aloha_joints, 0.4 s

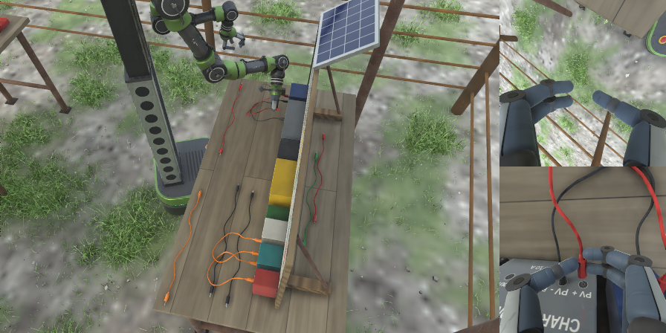R joints -13 15 66 -41 -107 -61, 495 -210 922, -6 -13 -99, 33 93 -15, 6, tips 0 -13 127, 12 9 130, -12 10 131. L joints 3 -16 111 -2 -109 -3, 397 243 972, 44 3 -90, -90 1 -44, 25, tips 0 22 130, 12 -21 131, -12 -20 131. Torso joints 838. Base. Camera 113 -1395 2248, 12 55 -83, 98 -21 0
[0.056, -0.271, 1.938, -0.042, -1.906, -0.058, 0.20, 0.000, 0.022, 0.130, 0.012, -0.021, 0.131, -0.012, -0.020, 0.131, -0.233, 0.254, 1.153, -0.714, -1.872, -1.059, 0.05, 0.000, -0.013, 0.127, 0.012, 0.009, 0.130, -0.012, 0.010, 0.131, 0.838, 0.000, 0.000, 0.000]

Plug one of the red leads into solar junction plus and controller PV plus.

[0.056, -0.272, 1.939, -0.043, -1.906, -0.057, 0.20, 0.000, 0.021, 0.130, 0.012, -0.021, 0.131, -0.012, -0.021, 0.131, -0.213, 0.309, 1.009, -0.710, -1.801, -1.019, 0.00, 0.000, -0.006, 0.124, 0.012, 0.002, 0.127, -0.012, 0.002, 0.126, 0.838, 0.000, 0.000, 0.000]
